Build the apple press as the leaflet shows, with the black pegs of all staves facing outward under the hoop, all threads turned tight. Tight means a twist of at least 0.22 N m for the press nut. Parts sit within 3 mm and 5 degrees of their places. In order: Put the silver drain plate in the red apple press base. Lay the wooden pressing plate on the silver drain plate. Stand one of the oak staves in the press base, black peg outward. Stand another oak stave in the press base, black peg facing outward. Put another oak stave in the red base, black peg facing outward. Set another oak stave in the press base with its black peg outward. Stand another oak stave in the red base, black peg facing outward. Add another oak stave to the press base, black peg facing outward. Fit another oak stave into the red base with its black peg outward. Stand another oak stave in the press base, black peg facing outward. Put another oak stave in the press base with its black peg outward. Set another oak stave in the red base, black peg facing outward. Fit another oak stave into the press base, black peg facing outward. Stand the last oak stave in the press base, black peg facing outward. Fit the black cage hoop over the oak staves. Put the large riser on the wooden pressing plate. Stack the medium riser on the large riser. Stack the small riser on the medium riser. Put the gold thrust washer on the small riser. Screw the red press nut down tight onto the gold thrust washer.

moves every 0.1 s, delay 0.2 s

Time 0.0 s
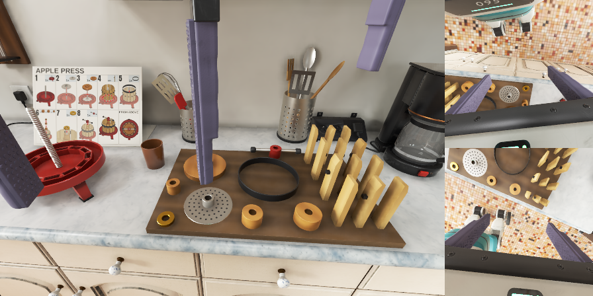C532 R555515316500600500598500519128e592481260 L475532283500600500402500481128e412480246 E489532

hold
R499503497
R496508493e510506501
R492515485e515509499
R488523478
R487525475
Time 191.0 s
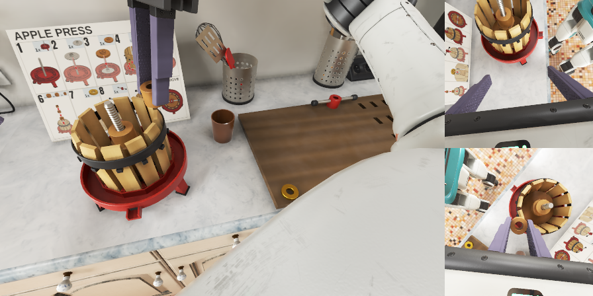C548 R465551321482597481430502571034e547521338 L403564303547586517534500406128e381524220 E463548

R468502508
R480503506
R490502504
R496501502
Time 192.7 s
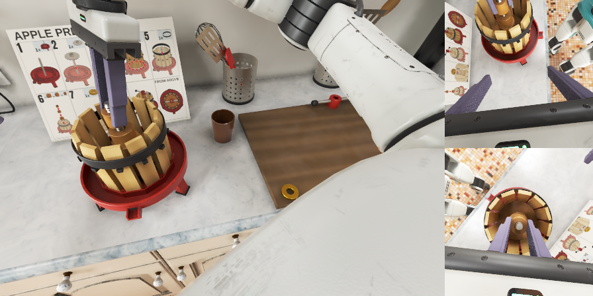C548 R446567325480596480430500571034e530526337 L403564303548586517534500406128e381524220 E463548

hold
hold
hold
hold
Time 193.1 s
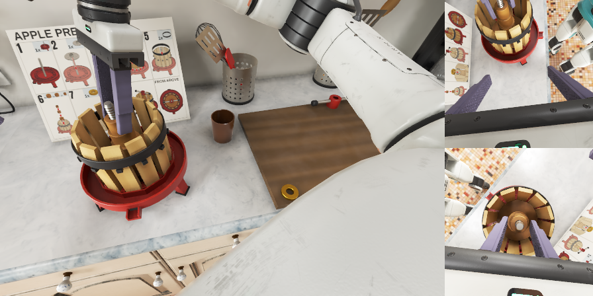C548 R446569325480596480430500571050e531527337 L403564303547586517534500406128e381524220 E463548

R500493500
R500483500
R499468499
R500459498
R505462491
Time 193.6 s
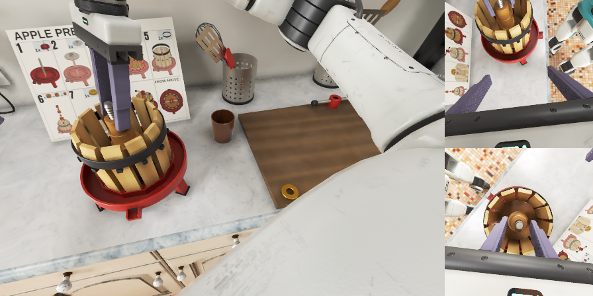C548 R446565325480596480430500571050e530525337 L403564303547586517534500406128e381524220 E463548

R510471482e505482496
R514484476
R515495474
R511500479
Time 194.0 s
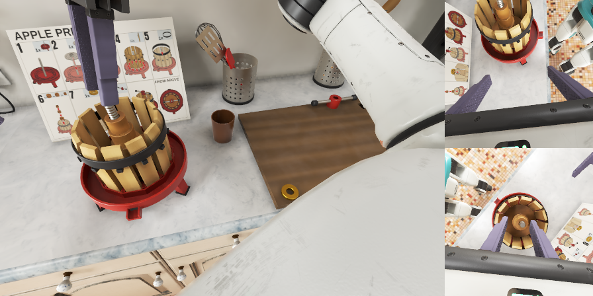C548 R447551322480596480430500571050e529517334 L403564303547586517534500406128e381524220 E463548

R507501487
R503501494
hold
R500500500
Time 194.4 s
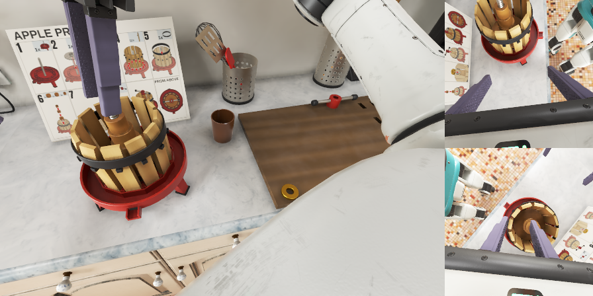C548 R453548312480596481430500571050e533516335 L403564303548586517534500406128e381524220 E463548

hold
B500500499
B500500489
B500500472
R501500501 L501500501 B500500456
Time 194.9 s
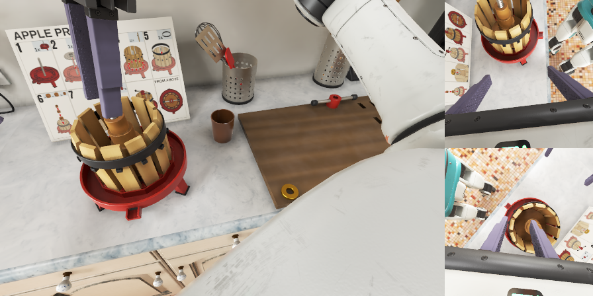C548 R453548311480596480430500571050e533516335 L403564303547586517534500406128e381524219 E463548

R502500502 L502500502 B500500449
B500500453
B500500468
B500500487
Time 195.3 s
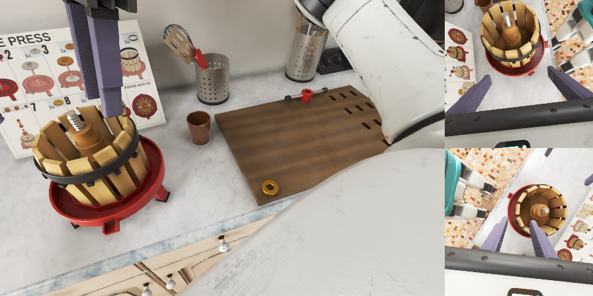C548 R453548312480596480430500571050e531516335 L403564303548586517534500406128e381524217 E463548

R498500498 L498500498
hold
hold
hold
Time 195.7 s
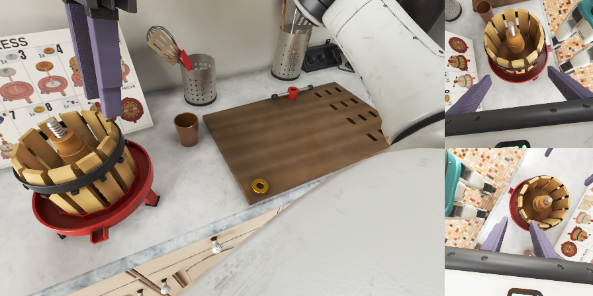C548 R453548311480596480430500571050e533516335 L403564303547586517534500406128e381524220 E463548

E502501
E520504
E545508
E566511
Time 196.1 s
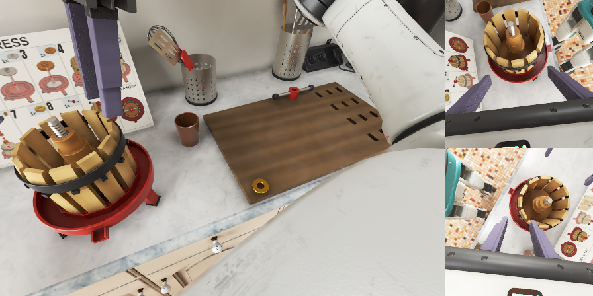C548 R454548312480596480430500572050e534516335 L403564304548586517533500406128e381524220 E463548

E567511
E547507
hold
hold
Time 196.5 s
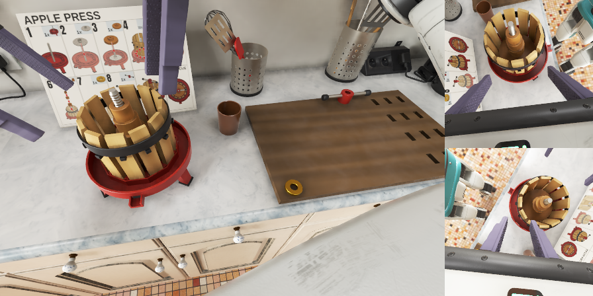C550 R475547320476596486450500587050e559516323 L424563325550586504509500400128e382523250 E478551

hold
hold
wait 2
R506505498500500499512
R514511496501500498500
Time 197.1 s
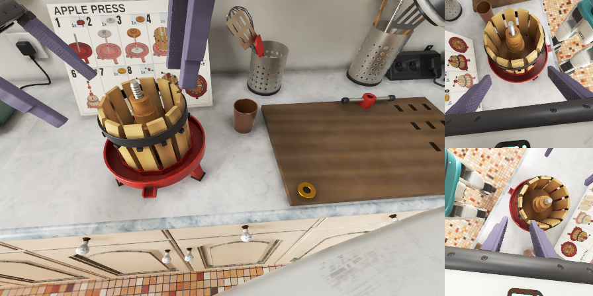C551 R480547321475596487455500589050e563515319 L430563329550586501503500400128e383523256 E481551

R527520493502500497500
R539529491502500496500
R547535489502500495500
R551538487502500494500
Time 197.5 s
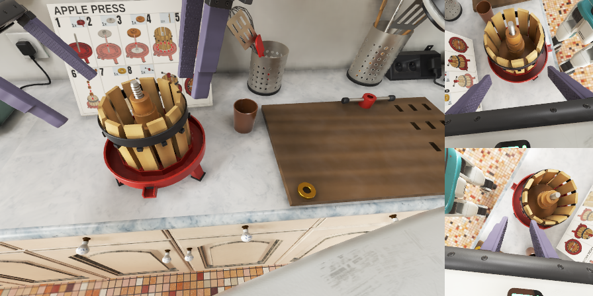C551 R484551320477597488455500589050e569518319 L430563329550586501503500400128e383523256 E481551

R552538486502500494500e546516484
R552538487502500494500e545515480
R552538487503500494500e544516476
R552538487503500493500e542515473
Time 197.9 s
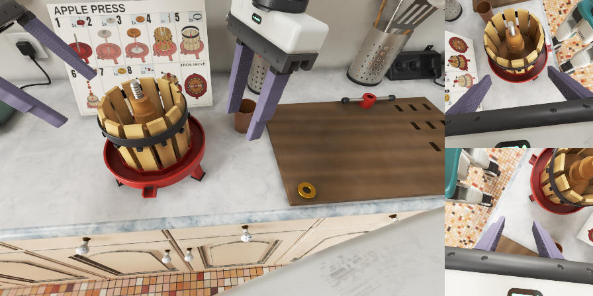C551 R505566315484598492456500590062e589526314 L430563329550586501503500400128e383523256 E481551

R549536488502499493500
R545533488502499494500
R538528490502500495500
R529521493501500496500
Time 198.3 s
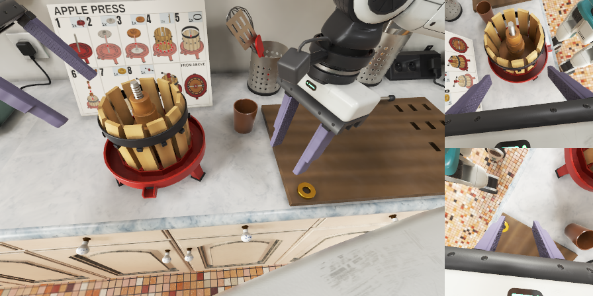C551 R530585309494600497455500589062e607533302 L430563329550586501503500400128e383523256 E481551

R519514495
R512509497501500498500
R506504499
hold
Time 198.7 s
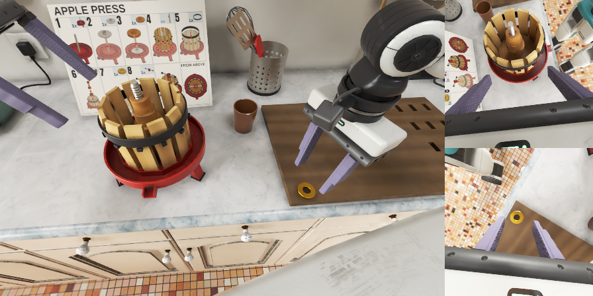C551 R543595305499600499455500589062e617536291 L430563329550586501503500400128e383523256 E481551

hold
hold
hold
R499508500
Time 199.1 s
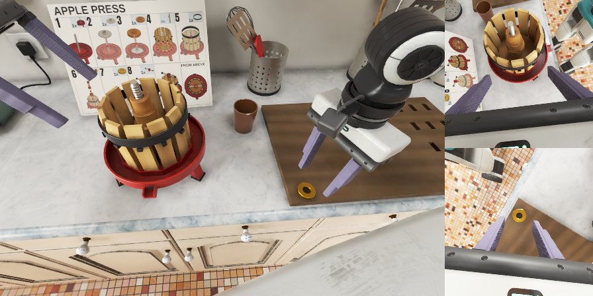C551 R545596305500600500455500589062e618537290 L430563329550586501503500400128e383523256 E481551

R498518500
R498527500
R499531500
R500525500
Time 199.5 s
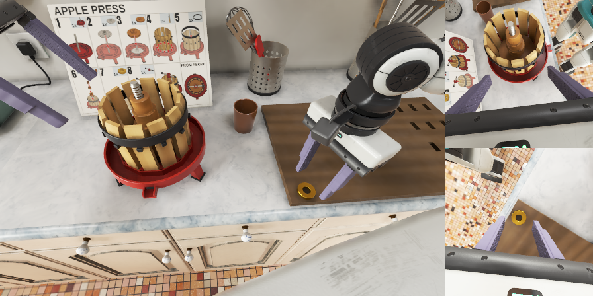C551 R544601305500600500455500589062e618538291 L430563329550586501503500400128e383523256 E481551

R500516500
R500507500
R500502500
hold
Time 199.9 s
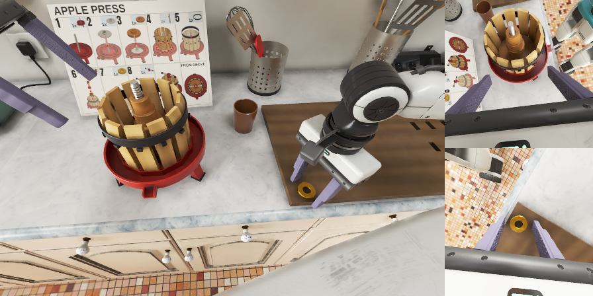C551 R544610305500600500455500589062e618541291 L430563329550586501503500400128e383523256 E481551

hold
R500500500500500500460
R500500500500500500460
R500500500500500500460
hold
R500500500500500500460
R500500500500500500490
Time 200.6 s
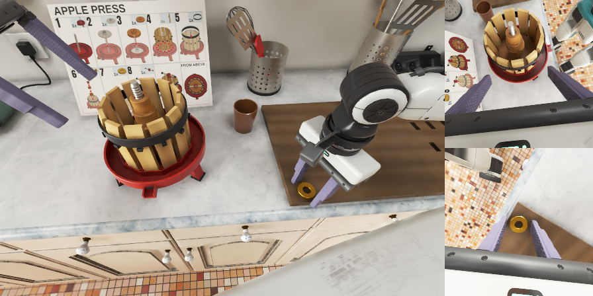C551 R544611305500600500455500589043e618541291 L430563329550586501503500400128e383523256 E481551

R500495500500500500490
R500486500500500500490
R497472502
R491455503
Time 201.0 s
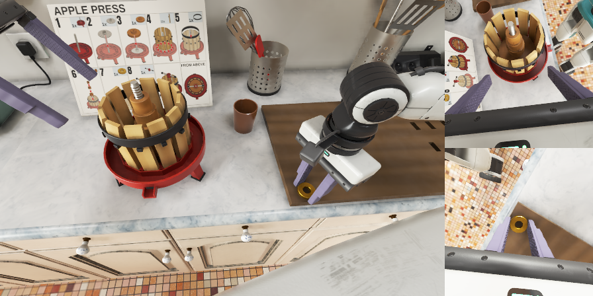C551 R544610304500600500455500589038e618540291 L430563329550586501503500400128e383523256 E481551

R480447506e479484525 Le500500500
R465448510e466480538
R454452513
R447457515
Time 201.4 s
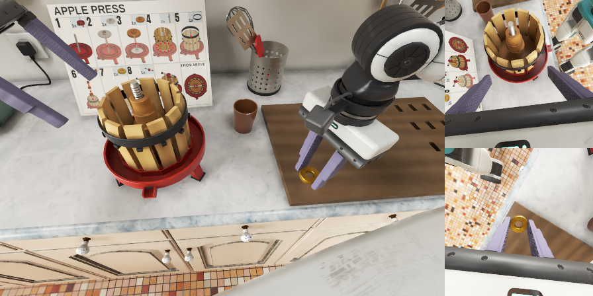C551 R540593306500600500455500589038e614536296 L430563329550586501503500400128e383523256 E481551

R445461516e444473532
R445462516500500501500e446465521
R444462516e447460512
R443463516e446463506
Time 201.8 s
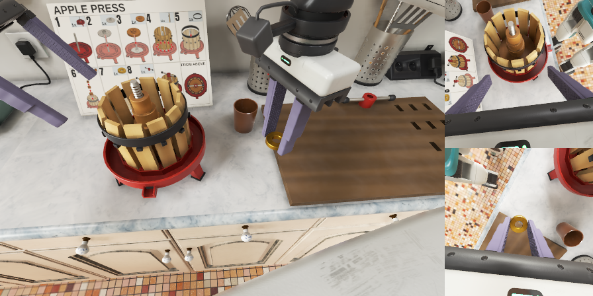C551 R518573312501600499455501589038e590525313 L430562329550586501503500400128e383523256 E481551

R441468517e444465500
R439474518e441470496
R438480519e439480494
R439488519
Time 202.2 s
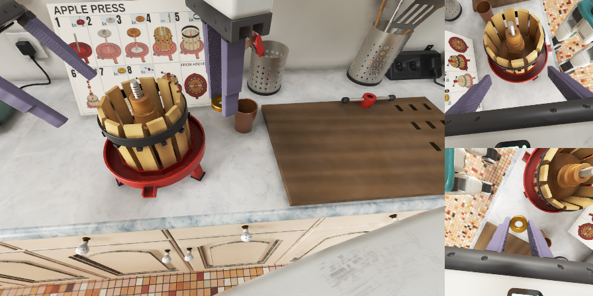C551 R493557319500600498455502589038e565509317 L430562329550586501503500400128e383523256 E481551

R445496518
R455501515
R467502511
R479502508
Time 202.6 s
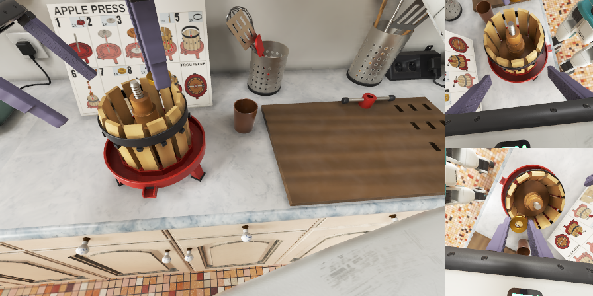C551 R468551327501600498455502589038e538504313 L430563329550586501503500400128e383523256 E481551

R489502505
hold
R500500501
hold
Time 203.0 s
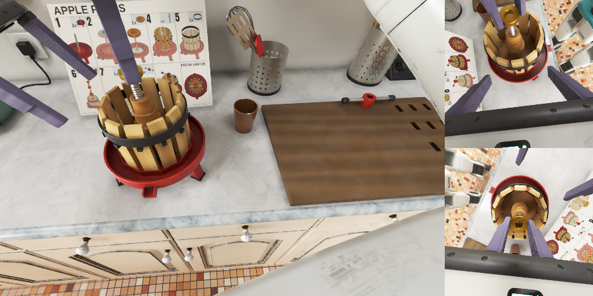C551 R457552330500600499455501589038e526505310 L430563329550586501503500400128e383523256 E481551

hold
R500504501
R500508501501500499500
R500511500
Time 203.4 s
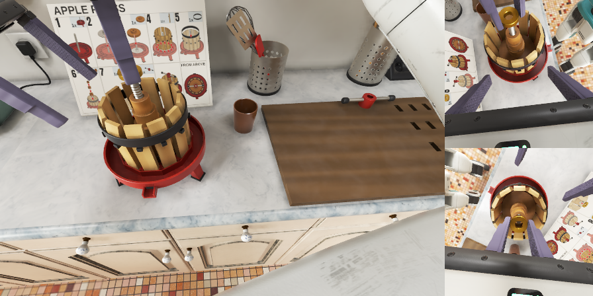C551 R457552330500600499455500589038e526505310 L430563329550586501503500400128e383523256 E481551

R500513500
R501515501e504504504
R500517500e504503503
R500514500e503505503
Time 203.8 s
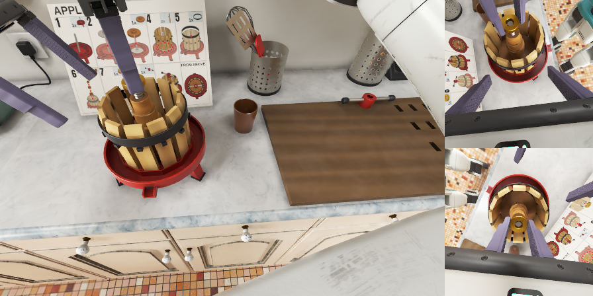C551 R457557331500600500455500589038e527507311 L430563329550586501503500400128e383523256 E481551

R500510500500500500516
hold
hold
hold
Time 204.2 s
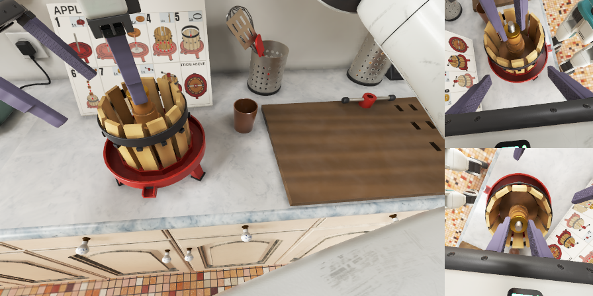C551 R457562330500600500455500589038e528509312 L430562329550586501503500400128e383523256 E481551

hold
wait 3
R500492500
R500482500
R500473500
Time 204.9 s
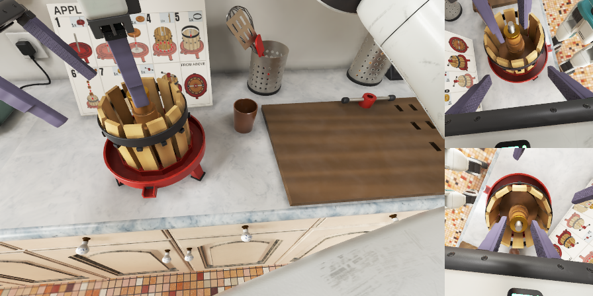C551 R457562331500600500455500589054e528509313 L430562329550586501503500400128e383523256 E481551

R500469500
R500474500
R500484500
R500493500
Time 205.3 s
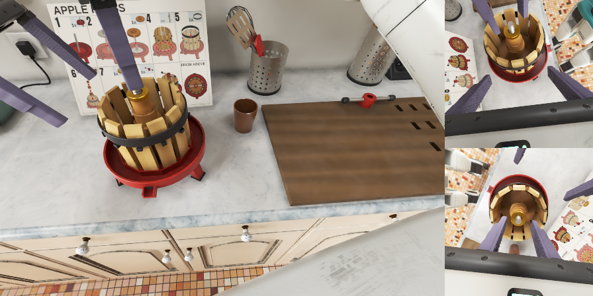C551 R457552331500600500455500589054e526505310 L430562329550586501503500400128e383523256 E481551

hold
hold
hold
B500500505
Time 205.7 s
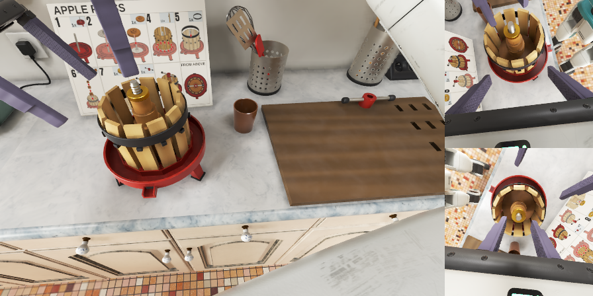C551 R457547331500600500455500589054e524503308 L430562329550586501503500400128e383523256 E481551

B500500520
R499500499 L499500499 B500500537
B500500549
R498500499 L498500499 B500500550
B500500541
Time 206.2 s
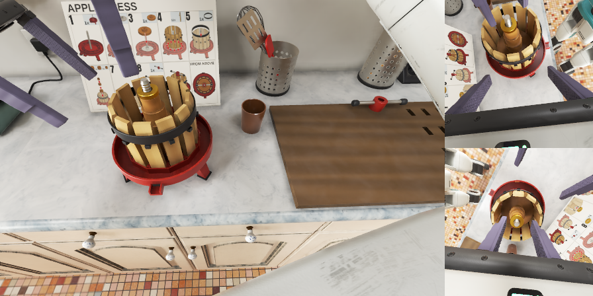C551 R457547331500600500455500589054e522503308 L430562329550587501503500400128e382523254 E481551

B500500523
L502500501
R502500501
hold
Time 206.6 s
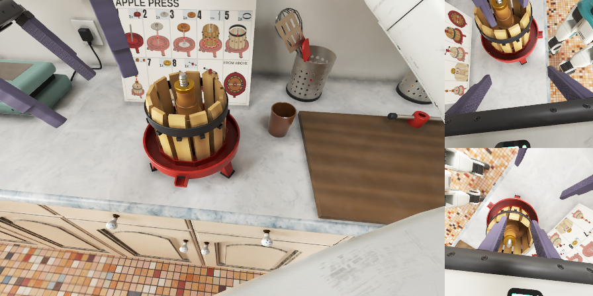C551 R457547331501600500455500589054e524503308 L429562329550586502503500400128e383523255 E481551

hold
hold
hold
hold
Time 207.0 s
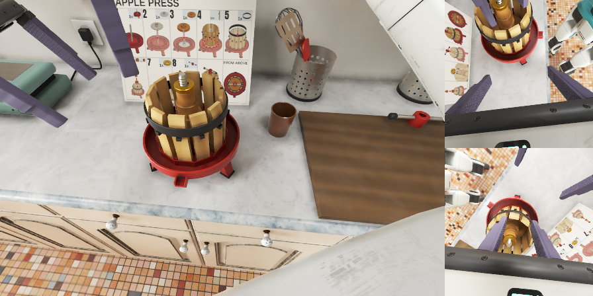C551 R457547331500600500455500589054e524503308 L430562329550586501503500400128e383523256 E481551

R508502496
R517504490
R531506482
R542509475
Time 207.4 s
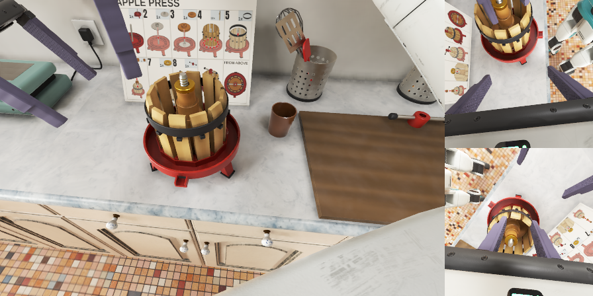C551 R459548329501600501455500589054e526503309 L430563329550586501503500400128e383523256 E481551

R551511470e558502512
R557512467499501500500e560502507
R559512466e560505503
R560512467e557507498
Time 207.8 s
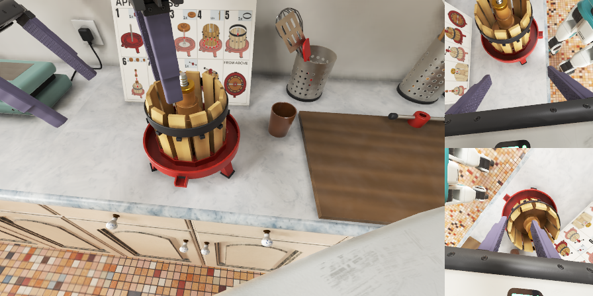C551 R478552318500600501455499589054e547504315 L430562329550586501503500400128e383523256 E481551

R562513473
R564514482499501499506
R565515497
R565516511e561525478
